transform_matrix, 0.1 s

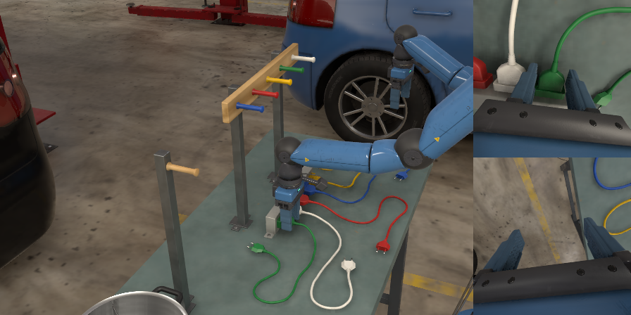R 531 -341 159, 0 0 -100, 0 100 0, 94. L 603 309 36, 0 0 -100, -12 99 0, 46. Base. Camera -31 1432 980, 51 -71 -49, -83 -55 -6
right matrix: -1.000 0.000 -0.001 0.531 0.000 1.000 0.000 -0.341 0.001 0.000 -1.000 0.159; gripper: 0.094
left matrix: -0.993 -0.116 -0.005 0.603 -0.116 0.993 0.001 0.309 0.005 0.001 -1.000 0.036; gripper: 0.046
base: 0.000 0.000 0.000

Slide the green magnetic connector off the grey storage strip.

right matrix: -1.000 0.000 0.000 0.531 0.000 1.000 0.000 -0.341 0.000 0.000 -1.000 0.159
left matrix: -0.993 -0.115 -0.001 0.603 -0.115 0.993 0.001 0.309 0.001 0.002 -1.000 0.035
